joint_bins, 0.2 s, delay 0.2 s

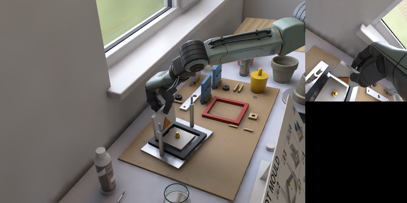R joints -32 27 59 -35 -65 53, 677 249 892, 0 -13 -99, 97 -25 3, 6, tips 20 43 148, 31 68 149, 8 68 149, -14 52 68. Torso joints 811. Camera 320 1020 1478, 38 -75 -55, -91 -41 -7

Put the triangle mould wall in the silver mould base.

128 131 123 127 128 128 0 128 128 128 128 128 128 128 128 128 128 128 128 128
